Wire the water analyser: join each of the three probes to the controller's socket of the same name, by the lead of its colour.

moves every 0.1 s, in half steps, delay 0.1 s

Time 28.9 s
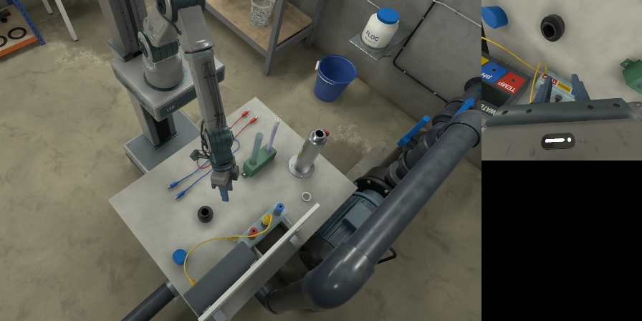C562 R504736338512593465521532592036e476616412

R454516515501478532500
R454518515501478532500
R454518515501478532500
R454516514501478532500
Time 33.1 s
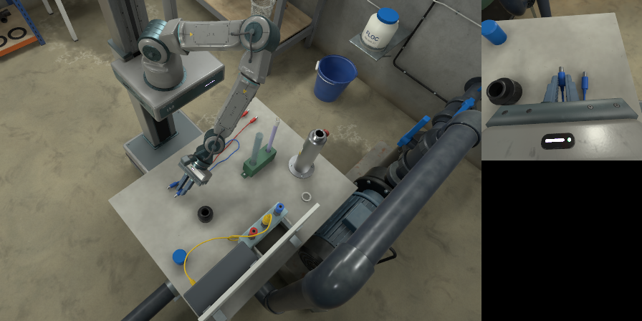C562 R465757347453571447426500567012e525652432

R511440460500462500500
R517448449500460500500
R518456442500460500500e496496491
R519462437500460500500e492502477
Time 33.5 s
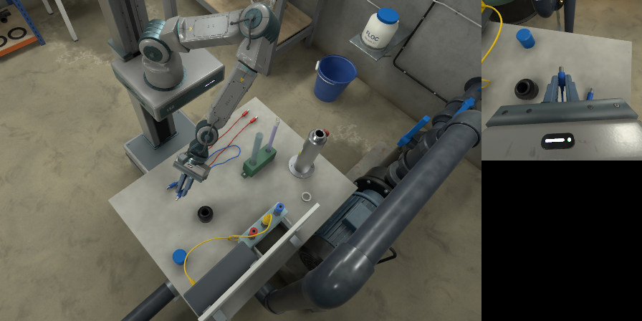C562 R468746340467571438412500547012e524649434

R519468433500462500500e490506467
R520474430500462500500e490510461
R520476430498460501500e486510454
R522480429499460498500e485510450
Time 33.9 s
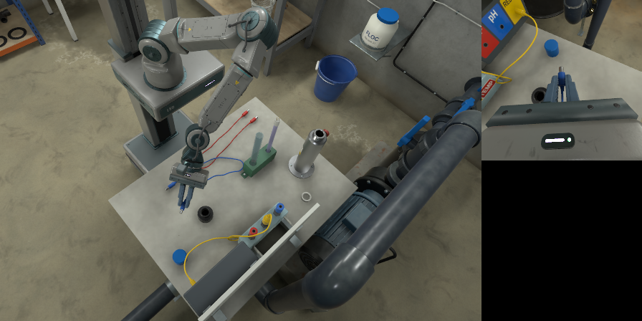C562 R472739326485571431402499521012e522649428

R522482429499460498500e478508444
R522484431500462500500
R522484431500462500500
R523484433499460498500
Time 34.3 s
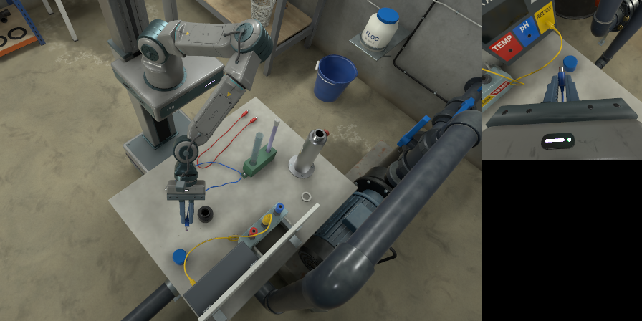C562 R477735310507571430401499490012e516651414

R523486433499460498500
R525488432500460500500
R530490434500460500500
R535502439500462500500e464528443
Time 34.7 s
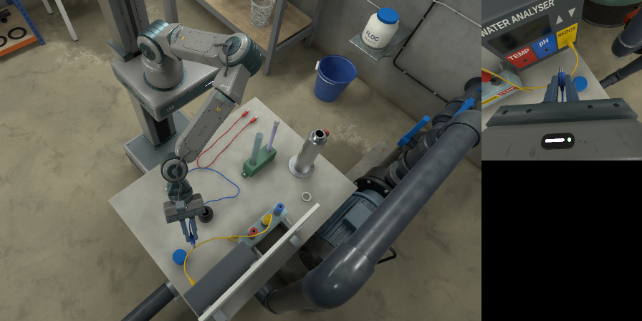C562 R482732296526571435408499462012e507653401

R539516448499462498500e471540447
R536536463499462498500
R527548477499466498500
R517550488500476500500
